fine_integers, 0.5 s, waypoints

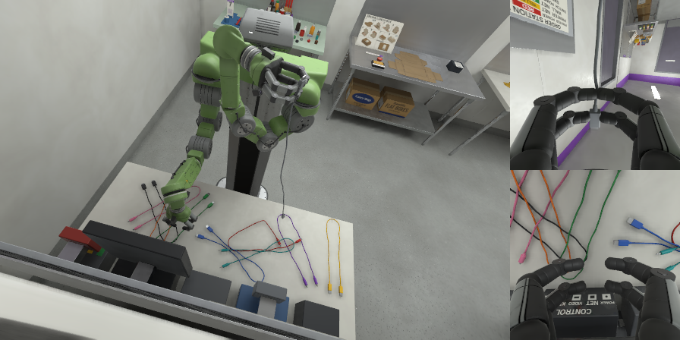R 556 -163 129, 5 0 -100, 0 100 0, 26, tips 18 -21 131, 18 21 131, -18 21 131, -18 -21 131. L 385 151 781, 47 88 -7, -88 47 0, 0, tips 19 7 130, 18 -4 129, -18 -13 130, -18 14 130. Base. Camera 894 109 1124, -59 -3 -81, -23 96 14
55645,-16275,12904,62,30884,39,2634,1842,-2140,13089,1842,2094,13089,-1842,2094,13089,-1842,-2094,13089,38537,15052,78079,-8766,14618,8141,0,1895,726,13018,1842,-438,12939,-1842,-1327,12970,-1842,1381,12953,0,0,0

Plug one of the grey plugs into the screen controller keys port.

55613,-16202,12932,61,30882,39,2608,1842,-2134,13090,1842,2097,13115,-1842,2097,13115,-1842,-2097,13115,38490,15134,78085,-8764,14613,8140,0,1843,-1441,11077,1842,2707,9839,-1842,1907,10118,-1842,-1891,10192,0,0,0
